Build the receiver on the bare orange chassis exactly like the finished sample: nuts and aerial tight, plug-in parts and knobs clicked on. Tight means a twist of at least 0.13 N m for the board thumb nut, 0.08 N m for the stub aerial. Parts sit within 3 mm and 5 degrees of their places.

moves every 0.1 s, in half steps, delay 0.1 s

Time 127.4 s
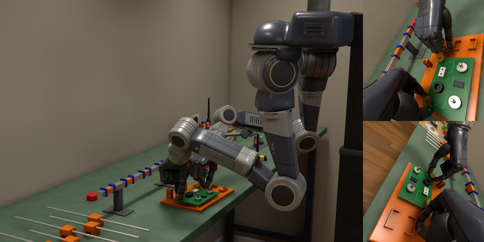C511 R520623640499600500434499425000t515539621i517552623m506543573r490540564l479540558e606591682 L499620609500600500525500403006t518468624i515439626m506455563r490458556l478459551e566598556

L502500500500506500500
L502500500500506500500
L500500500500506498500
L500500500500506498500
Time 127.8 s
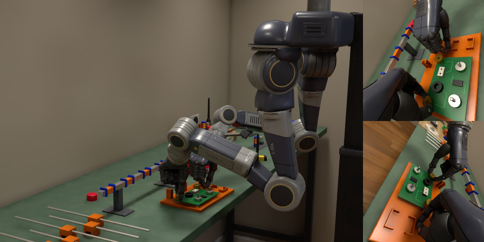C511 R520623640499600500434499425000t515539621i517552623m506543573r490540564l479540558e606591682 L499620609500600500521500402006t518468624i515438626m506455563r490457556l478459551e565598556

L502500500500506500500
L502500500500506500500
L502500500500506500500t498471487
L502500500500508500500
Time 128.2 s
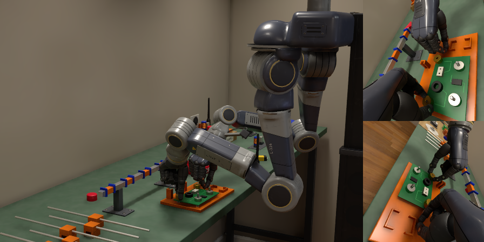C511 R520623640499600500434499425000t515539621i517552623m506543573r490540564l479540558e606591682 L499620609500600500517500401006t518468624i515438626m506455563r490457556l478459551e564599556

hold
L500500500500506498500
L500500500500508498500
L502500500500508500500t497471488i506532485
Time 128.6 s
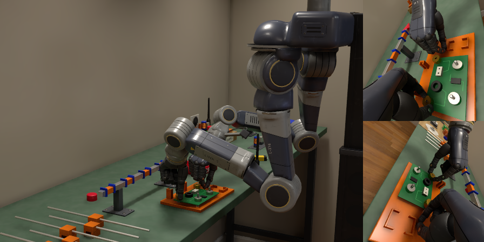C511 R520623640499600500434499425000t515539621i517552623m506543573r490540564l479540558e606591682 L499620609500600500513500401006t518468624i515439626m506455563r490457556l478459551e562599555

L502500500500506500500
L502500500500506500500
L500500500500506500500
L500500500500506498500
